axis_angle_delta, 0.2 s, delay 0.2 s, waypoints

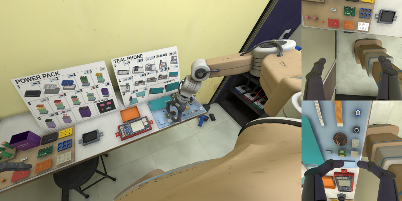R 340 -321 47, 7 27 -96, -99 15 -3, 28, tips 0 -25 130, 0 19 131. L 328 307 236, 0 0 -100, 0 -100 0, 126, tips 0 75 146, 0 -74 147. Base. Head -30 50. Camera 84 -40 618, 55 -33 -77, -51 -86 0

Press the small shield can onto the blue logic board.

right position: -1.1 -3.1 -1.6; rotation: 0.89 0.46 0.04 2.4; gripper: 1.9; thumb: 0.0 0.6 0.0; index: 0.0 -0.2 0.0
left position: 0.0 0.0 0.0; rotation: 0.39 -0.89 -0.23 0.1
base: 0.0 0.0 0.0
